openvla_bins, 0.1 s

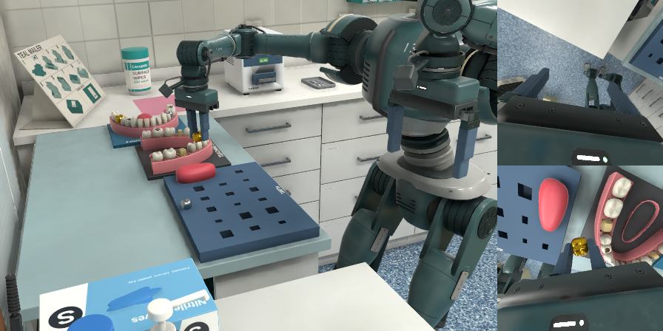R -128 -80 1259, 4 92 39, -79 -21 58, 29. L 261 -15 718, 3 92 40, -52 -32 79, 110. Base. Camera 530, -3 -92 -40

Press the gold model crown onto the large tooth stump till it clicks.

118 126 134 128 141 132 3 128 128 128 128 128 128 255 128 128 128
